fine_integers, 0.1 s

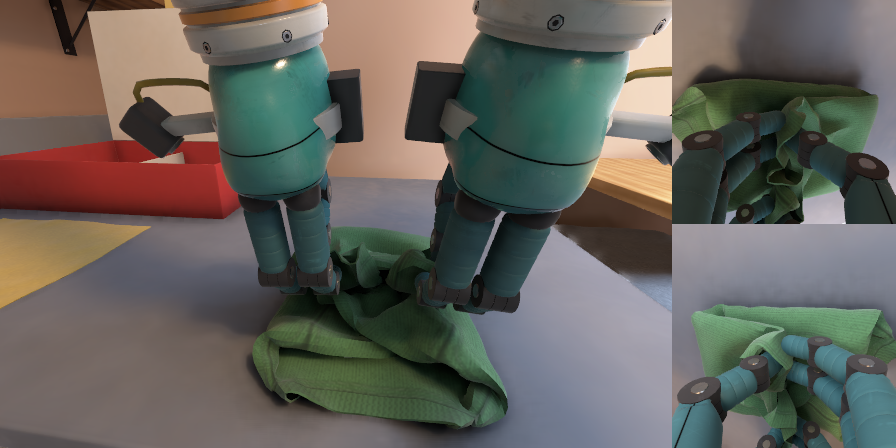R 380 -38 854, 35 8 -93, -94 3 -35, 0, tips 0 -7 143, 12 6 144, -12 6 144. L 386 55 852, 34 -8 -94, 94 3 34, 0, tips 0 7 144, 12 -6 144, -12 -6 145. Base. Head 8 22. Camera 190 13 966, 92 13 -37, 14 -99 0
37988,-3799,85438,-19696,20110,-2827,0,0,-745,14300,1151,617,14354,-1152,635,14441,38561,5456,85242,19867,20107,2725,0,0,719,14351,1152,-642,14441,-1151,-632,14484,0,0,0,1380,3838

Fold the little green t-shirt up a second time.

37824,-3828,85114,-19658,20090,-2834,0,0,938,13372,1151,-482,13851,-1151,-648,13844,38300,5397,84931,19775,20040,2730,0,0,-1031,13397,1151,637,13842,-1152,736,13862,-3,0,0,1385,3836
